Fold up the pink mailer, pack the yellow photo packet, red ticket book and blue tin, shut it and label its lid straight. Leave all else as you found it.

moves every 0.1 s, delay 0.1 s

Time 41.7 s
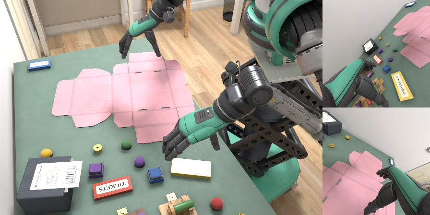C543 R483631463500600500400500496096t515488623i521606624m504606625r487607622l472604602e520607545 L519632363499600500600501505096t515512623i521394624m504394625r487393622l472396602e613631371

hold
R500496500e499487503 L500496500
R501488500e499465507 L501488500e496496503
R501478500500500501500e501446508 L501479500500500501500e494490505
R502472500e504441507 L501473501e494484504
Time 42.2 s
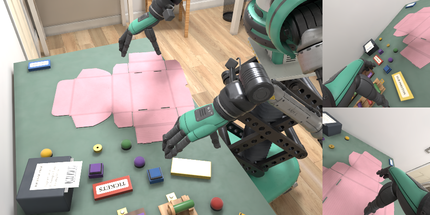C543 R483627463500600500400500496096t515488623i521606624m504606625r487607622l472604602e520595547 L519628363499600500600501505096t515512623i521394624m504394625r487393622l472396602e611629372

R501471501e505444505 L501472501e495479501
R500475501e506452503 L500475500e496480501
R499481500e506459501 L499480500e497481502
R499489500500500499500e506465500 L499487500500500499500e500484505
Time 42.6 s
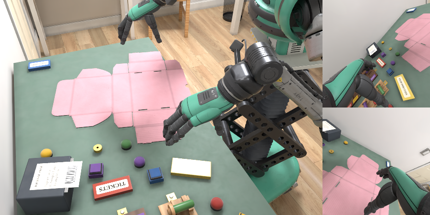C543 R483616463500600500400500496096t515488623i521606624m504606625r487607622l472604602e522574548 L519617363498600500600502505096t515512623i521394624m504394625r487393622l472396602e610621372

R499496500e504477500 L499496500e500492505
R500500500 L500500500
hold
hold
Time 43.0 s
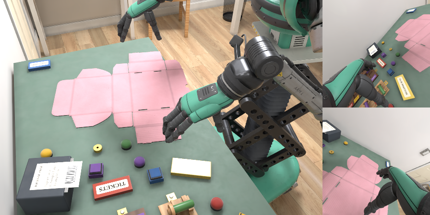C543 R483616463501600500400501496096t515488623i521606624m504606625r487607622l472604602e523569548 L519617364499600500600501505096t515512623i521394624m504394625r487393622l472396602e610619373

hold
B499499501
B494495508
B485487520
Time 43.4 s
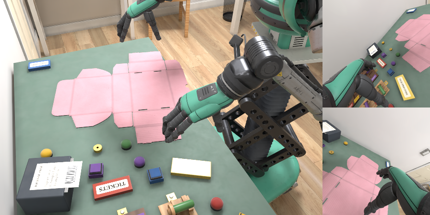C543 R483615463501600500400501495096t515488623i521606624m504606625r487607622l472604602e523569548 L520617363499600500600501506096t515512623i521394624m504394625r487393622l472396602e611619374

B475478534
B467471544
B462466551
B459463555
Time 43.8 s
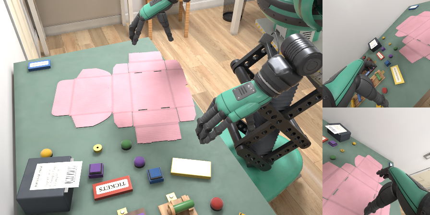C543 R498615460500600500401500484096t515488623i521606624m504606625r487607622l472604602e528569550 L546616366499600500599501517096t515512623i521394624m504394625r487393622l472396602e635619387

B459462557
B462464554
B467469547
B473476537
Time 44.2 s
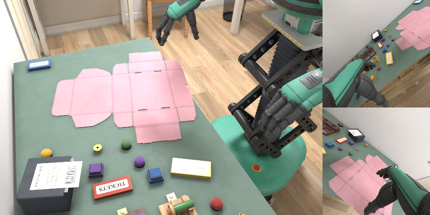C543 R518615460500600500405500469096t515488623i521606624m504606625r487607622l472604602e533569553 L579616374499600500595501532096t515512623i521394624m504394625r487393622l472396602e664619408

B481483526
L498502497 B490492513
hold
hold
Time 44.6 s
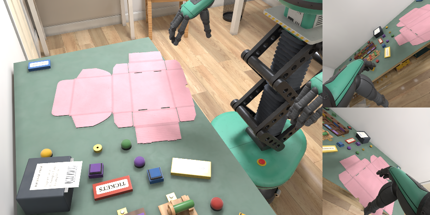C543 R524615461500600500406500465096t515488623i521606624m504606625r487607622l472604602e535569554 L590616378499600499593501536096t515512623i521394624m504394625r487393622l472396602e672619415

hold
hold
hold
hold
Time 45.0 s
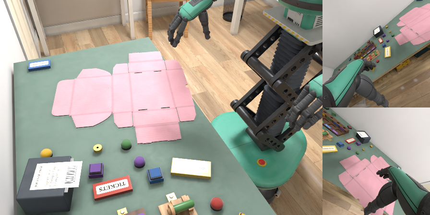C543 R524615460500600500406500465096t515488623i521606624m504606625r487607622l472604602e535569554 L589616377499600500593501536096t515512623i521394624m504394625r487393622l472396602e672619415

hold
hold
hold
R502501499499500498500
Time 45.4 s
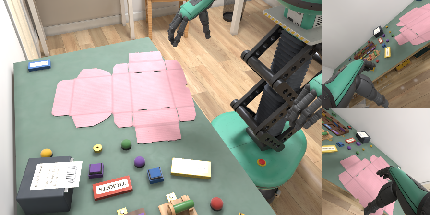C543 R523615460500600500406500465096t515488623i521606624m504606625r487607622l472604602e535569554 L589617377499600500593501536096t515512623i521394624m504394625r487393622l472396602e672619415

R506502496496500495500
R510505492493501492500
R514506489490502488500e499507505
R519507485487502483500e499508506
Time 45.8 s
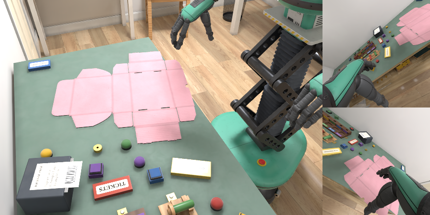C543 R528617457511599491406507466096t515488623i521606624m504606625r487607622l472604602e535571554 L589617377499600500593501536096t515512623i521394624m504394625r487393622l472396602e672619415

R523505482483504479500e499511507
R527502478480505474500e500516508
R531498476478507470500e500518509
R532491474476509466500e501519509
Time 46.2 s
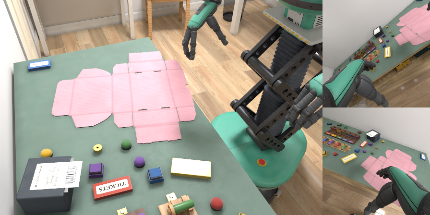C543 R539617447541584465411530467096t515488623i521606624m504606625r487607622l472604602e535577557 L589616377499600500593501536096t515512623i521394624m504394625r487393622l472396602e672619415

R531485474475512461500e501522510
R527475473474514457500e502523510
R522468475473516453500e503525510
R513460478473518449500e505525511
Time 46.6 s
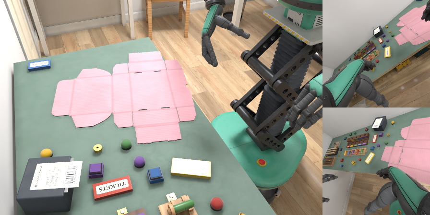C543 R552607435566532433433565465096t515488623i521606624m504606625r487607622l472604602e535586561 L589617377499600500593501536096t515512623i521394624m504394625r487393622l472396602e672619415

R502455484473519445500e506526511
R488453490474520442500e507526511
R472456498474521439500e509527511
R456461506474522436500e510527512
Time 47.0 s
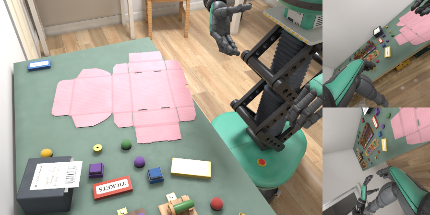C543 R547586430540458418483584449096t515488623i521606624m504606625r487607622l472604602e538596565 L589616377499600500593501536096t515512623i521394624m504394625r487393622l472396602e672619415

R442471515474522434500
R431483525473522434500
R422495535471523435500e513525511
R417508544470525436500e514523510
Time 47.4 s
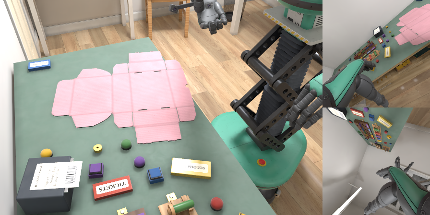C543 R517577439459430441528551419096t515488623i521606624m504606625r487607622l472604602e542606570 L589616377499600500593501536096t515512623i521394624m504394625r487393622l472396602e672619415

R414518553468527438500e513520508
R415527561467530441500e511517505
R419535567467532444500e509514501
R427541570467533446500e507511498
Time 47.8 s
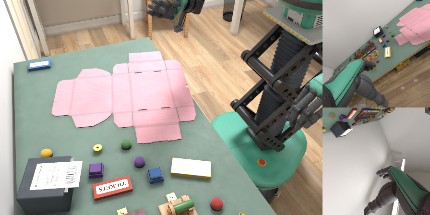C543 R481588465403476494508490401096t515488623i521606624m504606625r487607622l472604602e547612572 L589617377499600500593501536096t515512623i521394624m504394625r487393622l472396602e672619415

R440544569468533448500e506509495
R456547565469532451500e505507493
R471548558470530453500e504506492
R485548550471528456500e504506493
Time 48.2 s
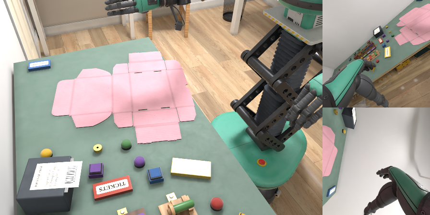C543 R462609493418549531449464422096t515488623i521606624m504606625r487607622l472604602e549615571 L589616377499600500593501536096t515512623i521394624m504394625r487393622l472396602e672619415

R497548543472527458500e505507495
R506546537473525461500e505507497
R512542531475524465500e506507499
R516536525479522469500e506507500
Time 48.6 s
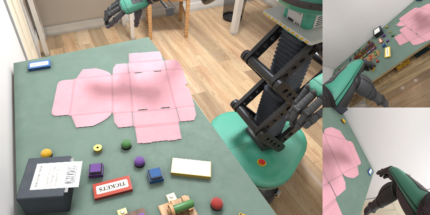C543 R465630508469592523411481459096t515488623i521606624m504606625r487607622l472604602e551619570 L589616377499600500593501536096t515512623i521394624m504394625r487393622l472396602e672619415

R517529520482519474500e506506500
R516523516486515478500e506506501
R513517512489512483500e504504501
R510511508493509488500
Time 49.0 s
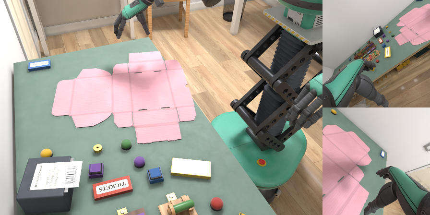C543 R473641514504600505402505483096t515488623i521606624m504606625r487607622l472604602e554621570 L589616377499600500593501536096t515512623i521394624m504394625r487393622l472396602e672619415

R506506504496505493500
R502502502498502497500
hold
hold
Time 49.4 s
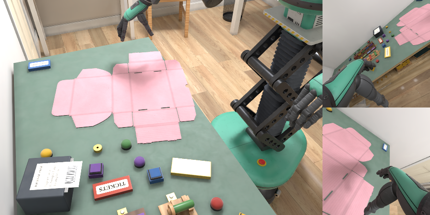C543 R475642515511599501401511487096t515488623i521606624m504606625r487607622l472604602e554621570 L589616377499600500593501536096t515512623i521394624m504394625r487393622l472396602e672619415

R500503500501500500500 L481504507500501499500
R500506500 L461509514499503499500
R500508500 L450512517499504498500
R500507500 L450513518499503498500
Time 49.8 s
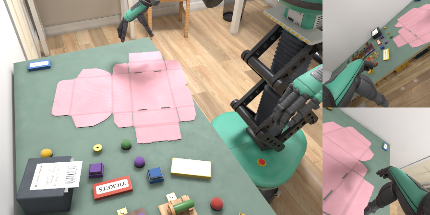C543 R475644515511599502401511487096t515488623i521606624m504606625r487607622l472604602e555622570 L577619381501600499594499533096t515512623i521394624m504394625r487393622l472396602e667616410

R500506500 L451512518499503499500
R500505500 L451512518499504499500
R500506500 L450512517499504499500
R500506500 L450512518498503499500
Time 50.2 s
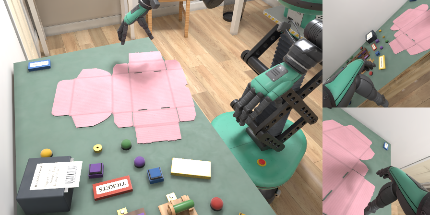C543 R475647515510599502401511487096t515488623i521606624m504606625r487607622l472604602e555623570 L557624388505600498596496528096t515512623i521394624m504394625r487393622l472396602e655611403

R500507500 L450512518498503499500
R499506500 L450511519499504499500
R500506500 L450511518499504499500
R500506500 L449512518499504500500
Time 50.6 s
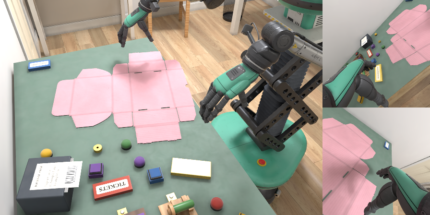C543 R475649515511599502401511487096t515488623i521606624m504606625r487607622l472604602e556623570 L537629394507600496597494524096t515512623i521394624m504394625r487393622l472396602e635612405

R500506500 L449512518498503499500
R500506500 L450512519498503499500
R500506500 L450511519498504499500
R500506501 L450512518499504499500
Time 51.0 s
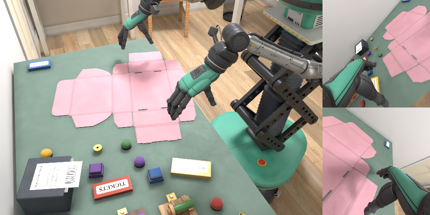C543 R475652515511599502401511487096t515488623i521606624m504606625r487607622l472604602e557624570 L517634401509599494598492519096t515512623i521394624m504394625r487393622l472396602e616612412

R500505501 L450512518499504499500
R500506500 L451512518499503499500
R500506500 L454513517498503499500
R500506500 L460516515498503500500
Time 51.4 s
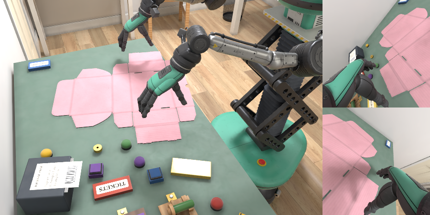C543 R475655515511599502401511487096t515488623i521606624m504606625r487607622l472604602e557624570 L498639408512599493598489515096t515512623i521394624m504394625r487393622l472396602e598605422

R500506500 L470522511
R500506500 L481528507499501500500
R500506500 L491533503
R500505500 L496533501
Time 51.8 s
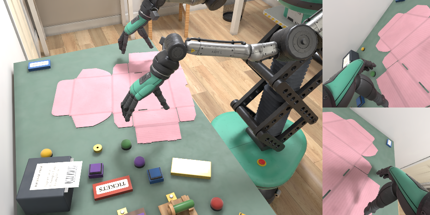C543 R474657515511599502401511487096t515488623i521606624m504606625r487607622l472604602e558625570 L488650411513599491598489513096t515512623i521394624m504394625r487393622l472396602e590601430

L499523500
hold
hold
hold
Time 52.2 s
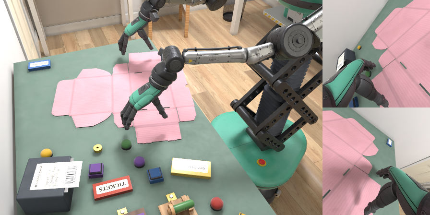C543 R474658515511599502401511487096t515488623i521606624m504606625r487607622l472604602e558625570 L488656411512599491599489513096t515512623i521394624m504394625r487393622l472396602e589602432

R500500500
hold
R500506501 L501506500
R500516503 L502517499
R501522503500499500500 L503522499
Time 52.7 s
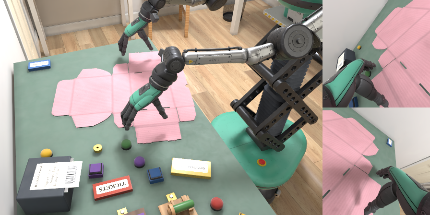C543 R474661516511599502401511487096t515488623i521606624m504606625r487607622l472604602e559626571 L488659411512599491599489513096t515512623i521394624m504394625r487393622l472396602e589603432

R502518502 L502518499
R502511501 L502511500
L501505500
hold
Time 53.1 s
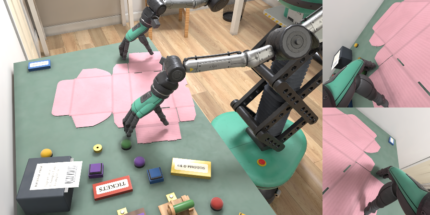C543 R475665516509600501401509486096t515488623i521606624m504607625r487607622l472604602e560627571 L489663411511599491599490513096t515512623i521394624m504393625r487393622l472396602e589604433

hold
R503504501 L510503503500498500500
R508502503501499498500 L522503507500497500500
R514501506501496498500m500499501 L534503511501495499500
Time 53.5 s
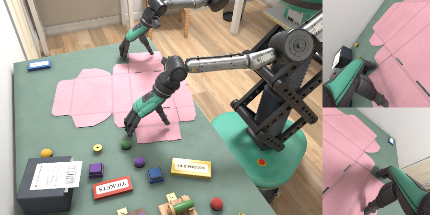C543 R476665516509600502401509486096t515488623i521606624m504609624r487607622l472604602e561627572 L493664412511599491598491515096t515512623i521394624m504391625r487393622l472396602e595610430

R518501509500493498500m500496502 L539502513501493498500m501504501
R520501511500491498500 L543502515501492498500
R521502513500490498500m500495502 L543502516501492498500m501505501
R522502513500489498500m500495501 L543502516501492498500m500505501
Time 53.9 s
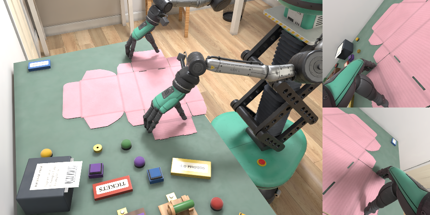C543 R483665520509600503404509475096t515488623i521606624m504609625r487607622l472604602e565630580 L508664417511599492596491525096t515512623i521394624m504392625r487393622l472396602e611621424

R522502512500489498500m500494501 L542501515501492498500
R519502510501492498500 L542501515501493498500
R515502507m500494501 L540501515501493498500m500503501e531508493
R512502505 L532502512
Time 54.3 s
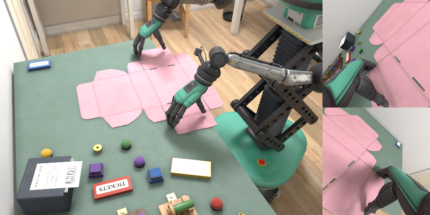C543 R490665524508600504407509464096t515488623i521606624m504607625r487607622l472604602e570631587 L525664424512599494593491535096t515512623i521394624m504395625r487393622l472396602e625627422

R509499504500499499500 L522500508500498498500m500502501
R502484500 L510492503
R494468496499498500500 L500483500
R488468491496494503500m500502499 L495478500501500500500m500499500
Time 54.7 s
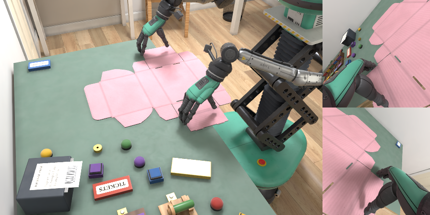C543 R491659524508600504408509463096t515488623i521606624m504602626r487607622l472604602e569630588 L530661426513599494593490536096t515512623i521394624m504396626r487393622l472396602e629626420

R488482489493489506500m500504499 L495480503502501500500m500498499
R489493489490487508500 L496484507502502501500m500498499
R489496489489486509500 L496488512503503502500t500498501i500502501m500500499r500502500l500501501
R489497489489486509500 L496493517504503503500t500495501i500503501m500501500
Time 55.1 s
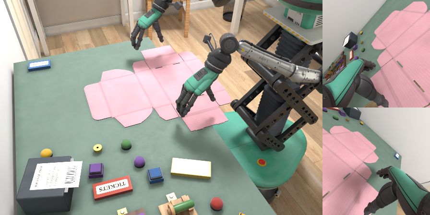C543 R486654519499600492415495447096t515488623i521606624m504606625r487607622l472604602e568629589 L528654428512599496594490534096t515512623i521395624m504395625r487394622l472396602e626626420

R489497489490486509500 L496496519504504504500t500499500i500501500
R490497489490486509500 L496498520505504504500
R490497490489486509500 L497499521505505504500t500499500i500501500m500502500r500502500l500501501
R491497491489486509500 L497499522505505504500
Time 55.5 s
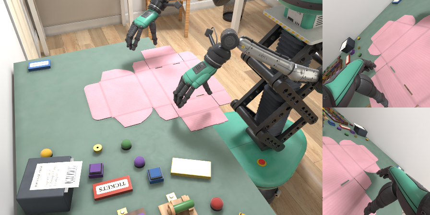C543 R481652514490597477429477433096t515488623i521606624m504606625r487607622l472604602e568628591 L526653437506600502596494528096t515510623i521396625m504396625r488396622l472397603e626627422

R491497491489486509500 L497499522505504504500
R491498491490486509500 L496499521505504504500
R491498492490487509500 L496499521505504504500t500498501i500502501m500503500r500502500l500501500
R491498493490487509500 L496499521505505504500t500496502i500504501m500501500
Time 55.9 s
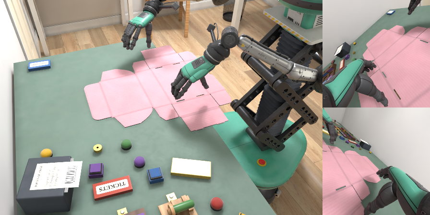C543 R477651510484591461447459426096t515488623i521606624m504606625r487607622l472604602e567628590 L524653445501600508598497521095t515508624i521398625m504398625r488398622l472400605e627629425

R492498493489486509500 L497499522505505504500t500498500m500502500r500502500l500501501
R492498494489486509500 L497499521505504505500t500496501m500502500r500503500
R492499494490486509500 L496499521505504504500t500485502i500507501m500506500
R491499495490486509500 L496499521505504504500t500498500i500500499m500501500
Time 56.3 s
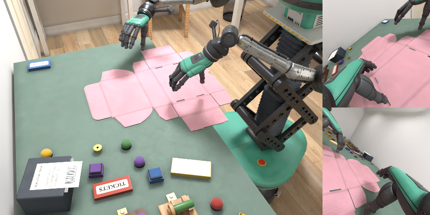C543 R474650507483582445468442425096t515488623i521606624m504606625r487607622l472604602e564628583 L523652454496599515599502515083t515500626i521403626m504402625r488401622l472401605e627631427

R492500495491486509500 L496499520505504504500t500491501i500504501m500503501
R496500496494491506500 L498500513t500508498i500496499m500499500
R499499498 L499499506502501501500
Li500497499
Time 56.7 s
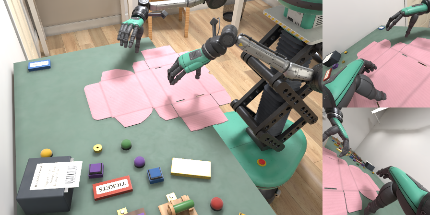C543 R472650505484575435482434427096t515488623i521606624m504606625r487607622l472604602e560626577 L521652460493598520599505512084t515501625i521402626m504402625r488401622l472401605e627632429

R500499500500500500500
R500500500
hold
L500502499
R500502499 L500512499
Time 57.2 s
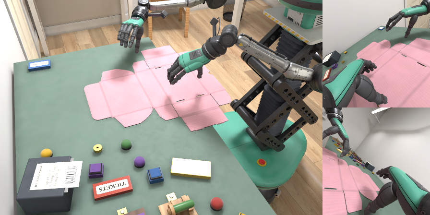C543 R471650505484575435482433427096t515488623i521606624m504606625r487607622l472604602e560626577 L521652460493598521599505512088t515504624i521402625m504402625r488401622l472401605e627632429

R499504499 L500523499500501500500
R499506498 L500527500
R499506498 L499523500
R499506498 L500517500
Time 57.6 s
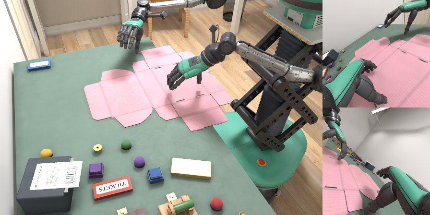C543 R471652505484575435482433427096t515488623i521606624m504606625r487607622l472604602e559625576 L521661460493598521599505511088t515504624i521402625m504402625r488401622l472401605e629633431

R498505498 L500512500
R498505498 L501510500
R499505498 L501511500
R499505499 L501513500
